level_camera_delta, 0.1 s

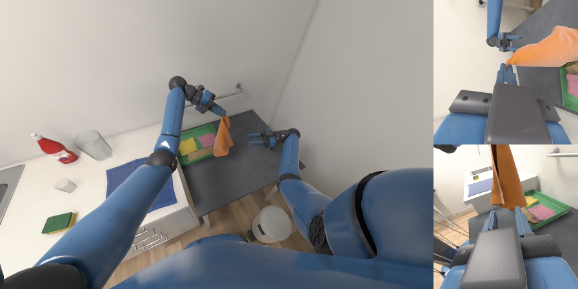R 184 611 506, -99 13 -4, -4 -1 100, 40. L 28 442 528, 83 55 -10, -53 83 18, 2. Base. Head -10 52. Camera 1630, 0 79 61, 100 0 0

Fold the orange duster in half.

R500500500 L502500499493504499501 B500500500
